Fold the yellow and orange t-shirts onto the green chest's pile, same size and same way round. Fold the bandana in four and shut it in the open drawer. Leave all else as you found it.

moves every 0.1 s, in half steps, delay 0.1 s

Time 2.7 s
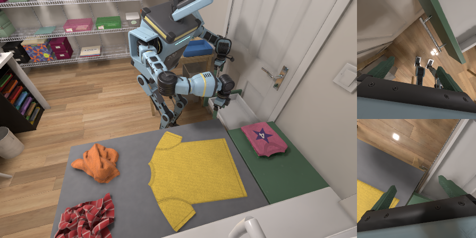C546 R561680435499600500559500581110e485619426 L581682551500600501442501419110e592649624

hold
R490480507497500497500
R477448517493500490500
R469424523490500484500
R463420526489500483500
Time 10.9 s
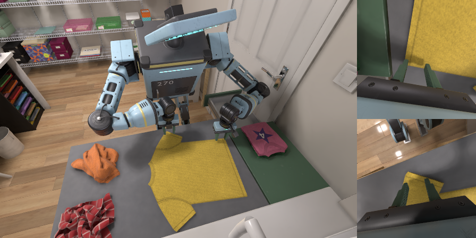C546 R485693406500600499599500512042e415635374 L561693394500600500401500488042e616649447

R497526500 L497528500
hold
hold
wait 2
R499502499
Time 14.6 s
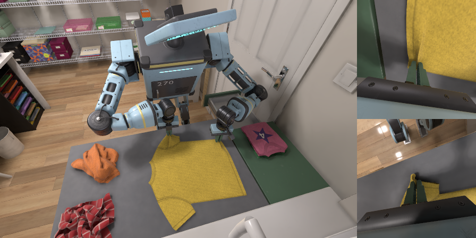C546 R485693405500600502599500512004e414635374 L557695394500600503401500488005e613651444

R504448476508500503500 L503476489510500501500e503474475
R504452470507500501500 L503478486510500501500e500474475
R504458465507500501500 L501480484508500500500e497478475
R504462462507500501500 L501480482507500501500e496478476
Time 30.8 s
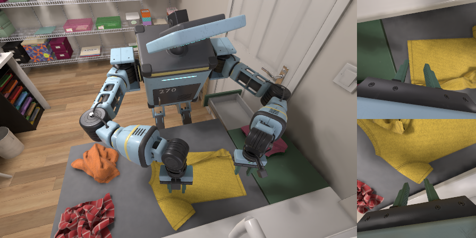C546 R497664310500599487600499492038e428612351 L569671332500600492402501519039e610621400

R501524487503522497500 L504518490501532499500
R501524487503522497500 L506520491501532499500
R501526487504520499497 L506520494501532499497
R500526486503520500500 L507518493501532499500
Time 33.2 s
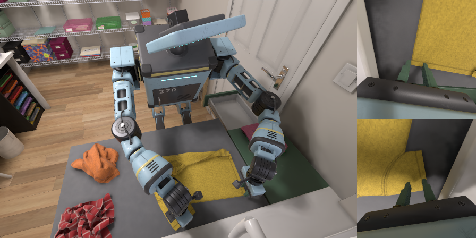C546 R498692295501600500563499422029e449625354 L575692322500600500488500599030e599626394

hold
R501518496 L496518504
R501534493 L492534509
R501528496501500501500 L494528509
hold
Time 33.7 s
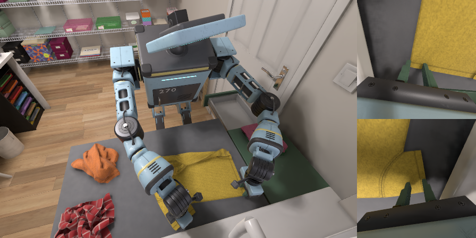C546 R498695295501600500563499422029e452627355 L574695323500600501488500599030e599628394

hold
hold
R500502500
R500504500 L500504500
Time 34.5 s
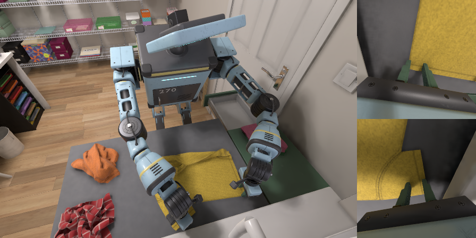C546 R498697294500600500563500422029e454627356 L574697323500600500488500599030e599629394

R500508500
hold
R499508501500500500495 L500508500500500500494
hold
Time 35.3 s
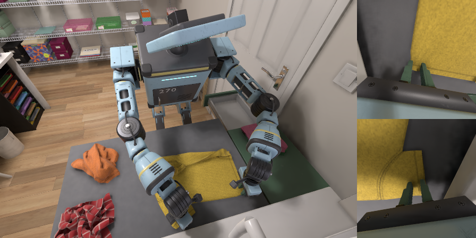C546 R498697295500600499563499422017e452628355 L574697324500600500488500599017e600629395

R496508504501500501495 L500508503500500500496
R496508504 L500506506
R497508503500502500497 L500508506500500500496
R496506504 L500508506
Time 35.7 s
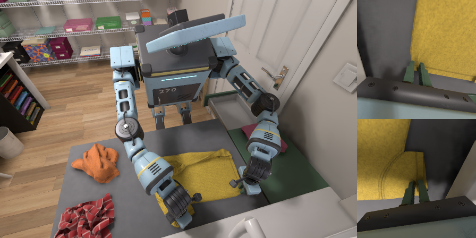C546 R498697295500600499563500422011e451628355 L574697325500600500488500599012e600629395

R496506504503500500497 L500508506500500500497
R496508504
R496508504 L500508506
R496508504500500500500 L500508508
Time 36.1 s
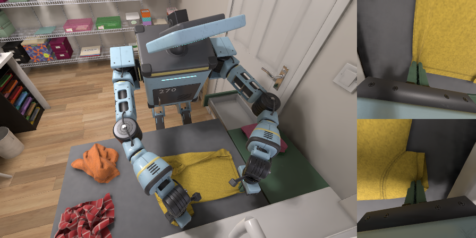C546 R497697296500600500562500422002e449628355 L574697325500600499488501599003e601629396

R496506504
R496508504
hold
hold
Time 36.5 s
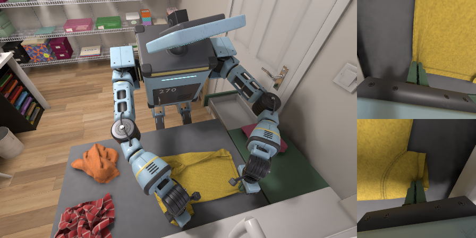C546 R497697297501600499562499422002e447628355 L574697326500600499488501599003e602629396

R496490513499506501500 L500502508497500500500
R494472523493510501500 L500496511494498500500
R496460527489512500500 L500492511492498500500
R496460530490514499500 L499490510489500500500
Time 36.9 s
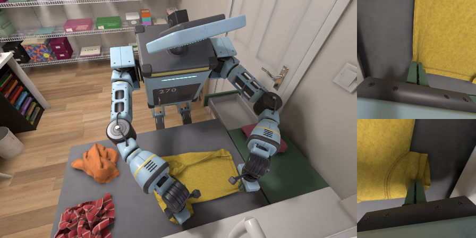C546 R496694300500600496559497419002e438626353 L573696327500600496487504599003e605629399

R495466534492516497500 L499490510487500499500
R496470535492518497500 L499492510489500497500
R495472537492518497500 L499492510490500499500
R495474540492518497500 L500492511489500500500
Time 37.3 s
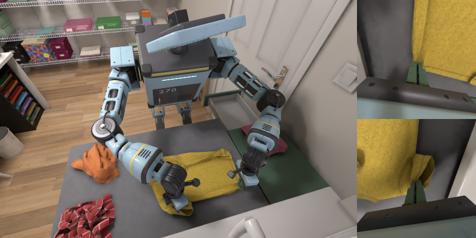C546 R495687307501599488548490413002e428624353 L573694329502599487488513598003e610628403

R495478540491520494500 L499494513489500500500
R495482542491520494500 L499496513489500500500
R493484544491520494500 L499496513489500497500
R495488545493520496500 L499496513489500497500
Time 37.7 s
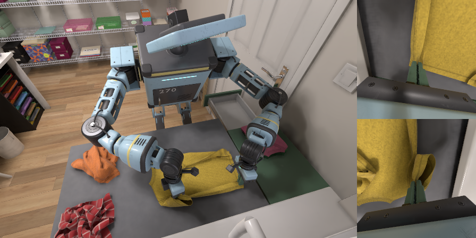C546 R494682315502598482536483408002e422623353 L573693331502598479488521597003e614628406

R495490545493520496500 L499496513490500499500
R495494545491522494500 L499498513489500500500
R495496545491522492500 L499498513489500500500
R495498545493522493500 L499498513490500499500
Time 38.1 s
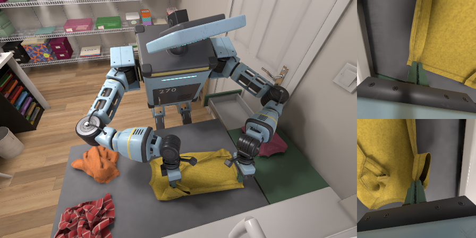C546 R493680326503597475519475405002e415624355 L573692334504595470488530595003e618629411

R495500545493520493500 L499500513489500497500
R495504545490520493500 L497502514487500499500
R495508545490520493500 L497502514489500500500
R495512545491520492500 L499502513489500500500
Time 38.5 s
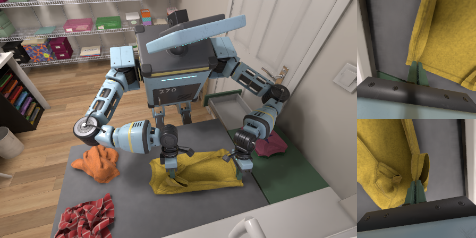C546 R492680334503595469505468405002e413626356 L572692337505593463488537592003e620630414

R495518542491520492500 L500504511487500499500
R495520540491518492500 L500506511487500499500
R495524540491516492500 L497506511487500499500e510502516
R495528537489516492500 L497506511486500497500
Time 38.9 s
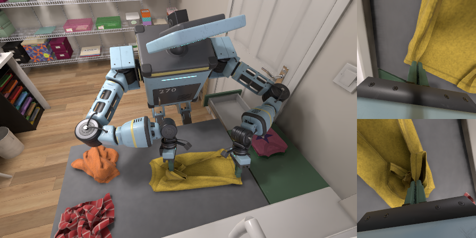C546 R490684345505592461487461409002e411633358 L572693340505588454489547588003e623631419

R496534533490514493500e503526508 L500508508486500497500
R499534527490512493500 L499510507487500499500
R499522516 L499506504492500500500
hold
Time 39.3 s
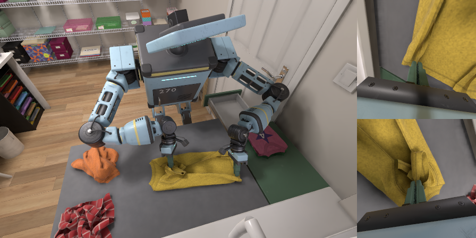C546 R490690351505589454477456413002e412637359 L572694341507584446490555583003e624633421

hold
hold
hold
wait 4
R500502503499500499500 L499498510496500499500
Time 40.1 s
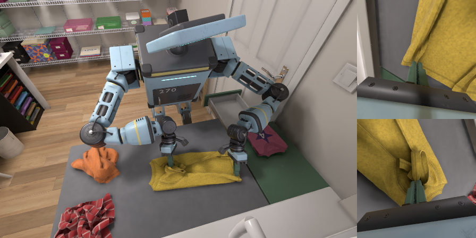C546 R490691351505588453477456414002e412638360 L572694342507583445490556582003e624633422

R500502508499500499510 L497496520490500499510
R499502516499502499500 L497496525492500500500
R500500520499500499510 L497494525494500500514
R497496523501500499500 L499494524500500500500
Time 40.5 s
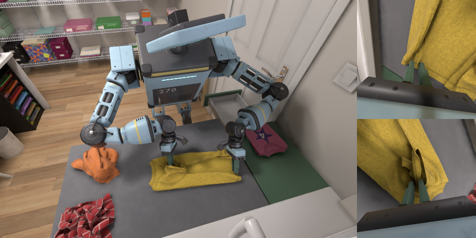C546 R489691354506588452476455414018e412639360 L571693346507580441490560580018e625634425

R497490523504500501503 L499490524503500500503
R496486521507500501500 L499486524506500500500
R499482518507498501500 L497484523507500501503
R499482516506494503503 L496482518508496503500
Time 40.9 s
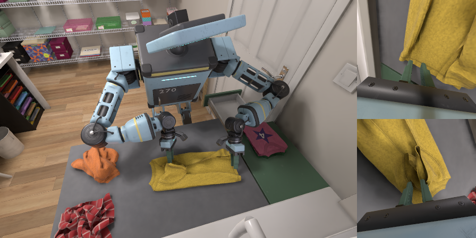C546 R489689358506589455476458413021e412639360 L571691351507582443490558581024e627633427

R499480513506488506505 L494480517509492506500
R499478510506484508500 L490480516509490506500
R500476508507480510500 L490480516510488507504
R500476508507478510500 L490480513509488508500
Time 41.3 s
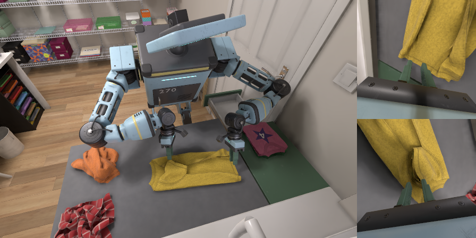C546 R489684361505591460486461409026e412636359 L569687355507585448483552584028e628631427

R499476507506480508504 L490480513509488508500
R499476507506482508500 L489480514509488508500
R500474506506480508500 L489480514510488507504
R500474506506480508500 L490480513509488506500
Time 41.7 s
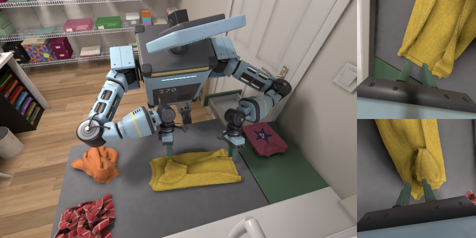C546 R488679363505593465503465406030e412632357 L567682358506589454472545584032e627630426

R499474504506480508504 L490478510507488507500
R499474504506480508500 L492478511509486508500e497486489
R499474501506480508500 L490478513510486507504
R499474501507482507500 L490478510511488506500
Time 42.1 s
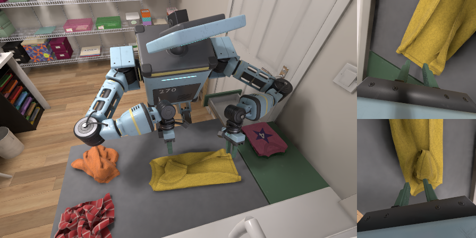C546 R488672364504595470521470407034e413626355 L564677360505592461460537584036e627627423

R500474500509482506504 L490478510513488504500
R501476501509480506500 L492478511513488504500
R500474503509480506500 L492478511513488504504
R500474503509482506500 L492478511514486506500
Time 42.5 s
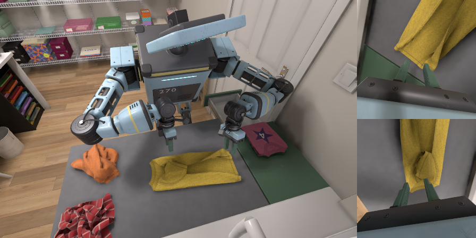C546 R488667364504597476534476409038e413623355 L563673363505595469452529583040e625626420

R500474500507482504503 L490478510513486504500
R500474500507480504500e497474497 L492478509513488504500
R500474500509480506500 L493478510513488504503
R500474500509482506500 L493478510511488506500
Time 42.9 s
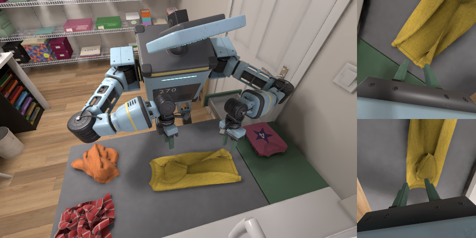C546 R488661364503599483549484414041e412617354 L560667365504598480442518580043e623623416

R499474499507482504504 L492478509511488506500
R500474497507482504500 L492478509513488504500
R500476497507482504500 L492478509511488503500
R501486499504488504500 L494486506508492503500
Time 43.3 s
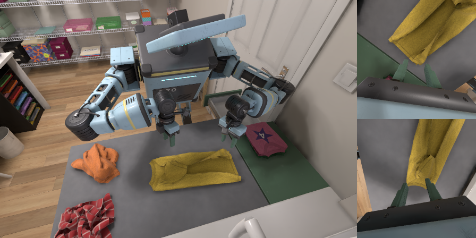C546 R488656364502599489559490420045e412614354 L559663367502599488436510576043e622622414

R500496500 L499496501504498501503
R500500500 L500500500
hold
hold
hold
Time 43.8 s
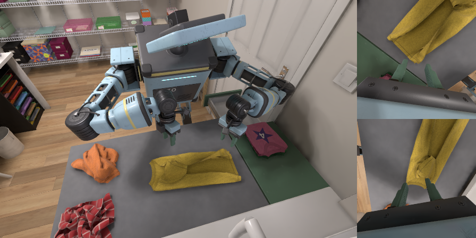C546 R488655363501599490562491422045e413613353 L558662367501600491434508575046e621621413

R506512475501512499500 L483510486497512506500
R511522452501522499503 L466518472499522513504
R512528442504526499500 L459522468500526514500
R514526441504526499503 L459520468499528516504
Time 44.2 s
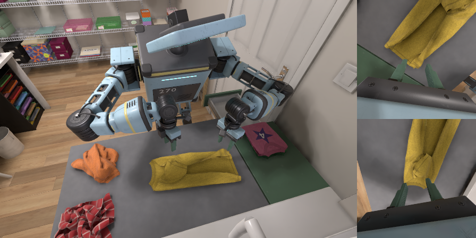C546 R490658355501600491552492415048e414615353 L553665362493599491444504583050e619624410

R515526442503526500500 L457520469499528516500
R514526443501526499500 L457520469499528516503e479512482
R514528443501526499500 L457520469497528514500
R512528442501526499503 L459518468497528514500
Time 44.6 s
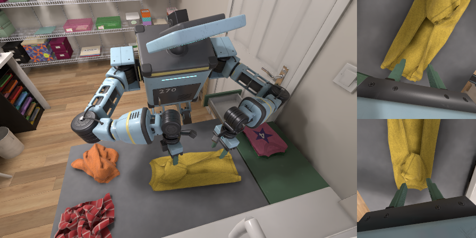C546 R493664344500600493536494407050e416617353 L545669356481598492460500592055e615627408

R514526441501526499500 L457520469499528516500
R515526442503526497500 L457520469499526516505
R515526442503526497500 L459520471499526516500
R515526442501526499504 L460518469499528516500
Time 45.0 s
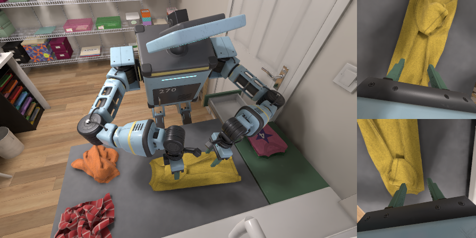C546 R496670332499600496517496402053e421620353 L536673350470595496480497598060e610630403

R514526443501526499500 L460518469497528514500
R514526443501526499500 L459520471497528514505
R514526443501526499500 L459518471500526514500
R515526442501526499503 L459518471500526514500
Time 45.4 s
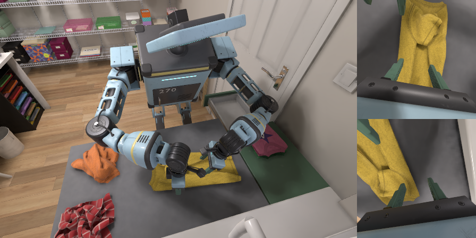C546 R499676318499600498495497400057e430622352 L526678342458591505503497600065e599635397

R515528442503526497500 L459520471497528514500
R514526443501526499500 L462520470497528514505
R515526442503526500500 L460518469499526516500
R514524446503524500500 L464516470499524513500
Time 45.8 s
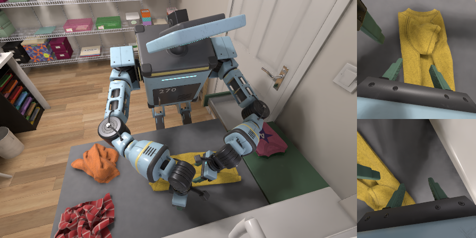C546 R502682305500600500475500403060e442624353 L517682336450586513524499597070e588638392

R508516466501516499500 L477510483499516507500
R503506489499506499503
L500500500499500501500
hold
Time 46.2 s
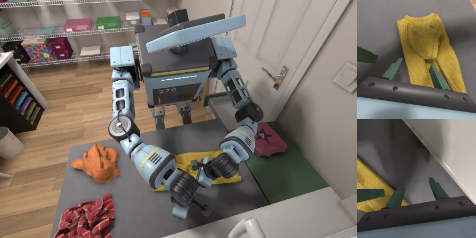C546 R504684301500600500468500405063e447624354 L514683334448584517531500595070e583638390

hold
hold
B499500504
B497501515
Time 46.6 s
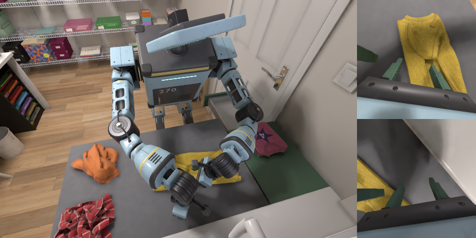C546 R504684301500600500469500405063e447624354 L514684334448584517531501595070e583638390

B493503530
B490505545
B487505557
R501498501 B485506566
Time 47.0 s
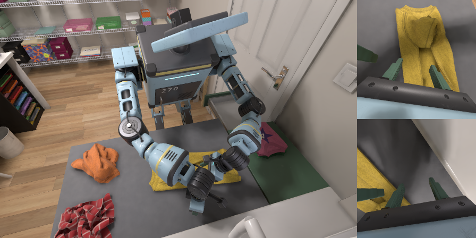C546 R525684308500600500481500402063e462624353 L532684342446584510519500598070e592638407

B484506570
B484506570
B484505565
B486505558
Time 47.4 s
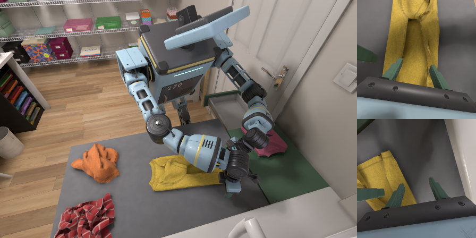C546 R557684326500600500501500400063e486624357 L557684361445584498498501600070e603638436

B489504547
B493503533
B497502517
hold
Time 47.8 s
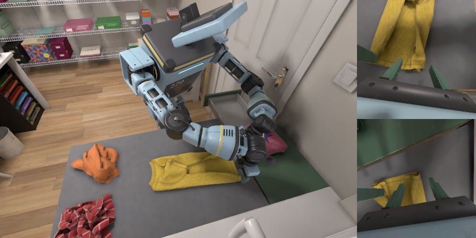C546 R572683338500600500512500401063e498624361 L568683372446584492487501599070e606638452

hold
hold
hold
hold
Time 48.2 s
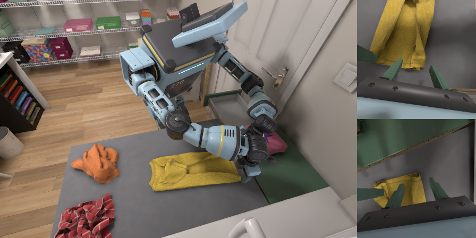C546 R572684337500600500512500401063e498624361 L568684371446584493488500599070e606638452

hold
hold
R497524506 L494522500
R494548511 L487544501
R493560513 L486556503
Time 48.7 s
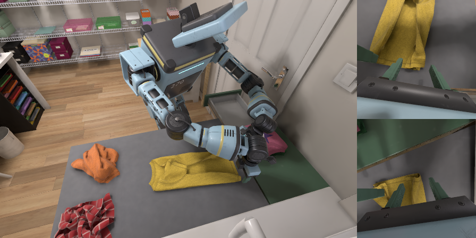C546 R571687338500600500512500401063e498626361 L567687372446584493488500599070e604641452

R494554511 L489548500
R497534506 L492530500
R500512503 L497510500
R500500500
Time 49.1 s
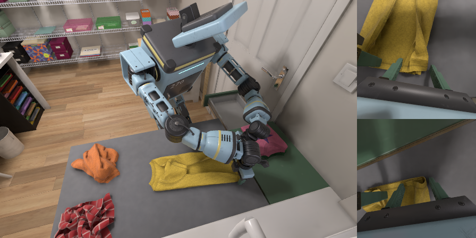C546 R570696340500600500512500401063e497630362 L565695372446584493488500599070e602644452

hold
hold
hold
R500502500 L500502500
hold
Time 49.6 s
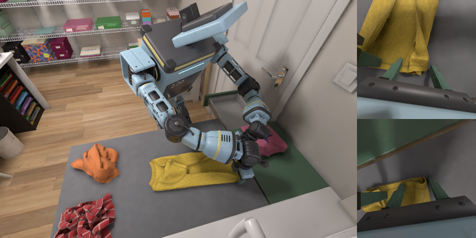C546 R570696340500600500512500401063e497630362 L565695372446584493488500599070e602644452

R500502500 L497502500
R501502501
hold
R500502500 L500502500
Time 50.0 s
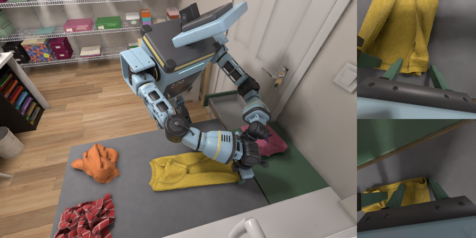C546 R570697340500600500512500401063e497630362 L564695372446584493488500599070e602644452

hold
hold
hold
R501500499500500500489 L500498500500500500488
R500498497500500500478 L500498500500500500476
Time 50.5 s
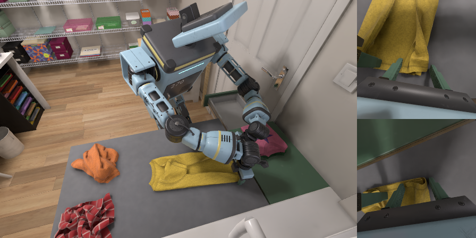C546 R570697340500600500512500401061e497630362 L564696372446584493488500599065e602644452

R500498497
R500498497500500500490 L500500503500500500490
R501500499500500500490 L500500503500500500490
R500500497500500500490 L501500501500500500490
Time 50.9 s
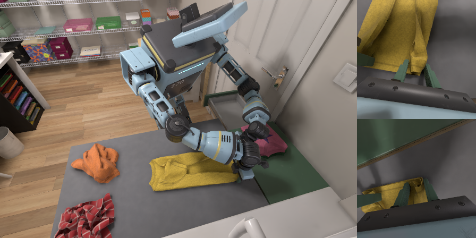C546 R570697340500600500512500401031e497630362 L564695372446584493488500599036e602644452

R500500497500500500490 L500500500500500500490
R500500497500500500490 L500500500500500500490
R500500497500500500490 L499500501500500500490
R500500497500500500492 L499500501500500500490
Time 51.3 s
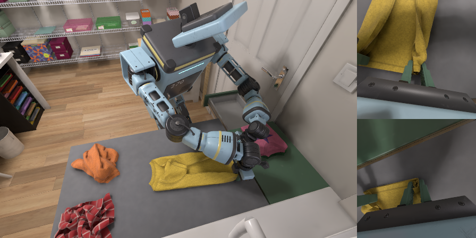C546 R570697339500600500512500401011e498630362 L564695372446584493488501599016e603644453

R500500497500500500494 L500500500500500500492
R500500497 L501500501500500500494
hold
hold
